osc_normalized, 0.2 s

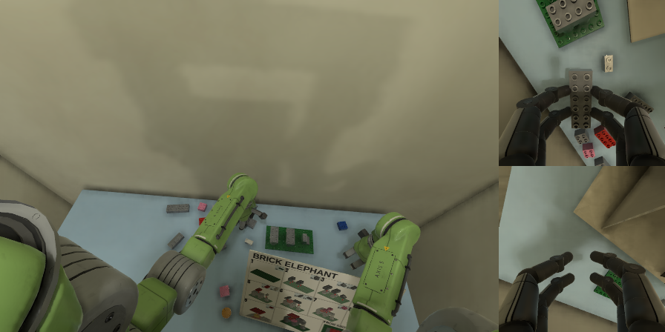R 357 -313 130, 0 0 -100, -56 83 0, 24, tips 18 -20 146, 18 20 146, -18 20 146, -18 -19 146. L 444 92 81, 1 0 -100, -93 36 -1, 25, tips 18 19 146, 18 -22 146, -18 -21 146, -18 20 146. Base. Camera 104 12 932, 57 10 -81, 17 -99 0

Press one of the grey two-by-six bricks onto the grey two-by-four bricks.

[0.000, 0.000, 0.000, 0.000, 0.000, 0.000, 0.62, 0.000, 0.000, 0.000, 0.000, 0.000, 0.000, 0.000, 0.000, 0.000, 0.000, 0.000, 0.000, -0.067, -0.230, 0.069, 0.000, 0.007, 0.182, 0.83, 0.000, 0.000, 0.000, 0.000, 0.000, 0.000, 0.000, 0.000, 0.000, 0.000, 0.000, 0.000, 0.000, 0.000, 0.000]
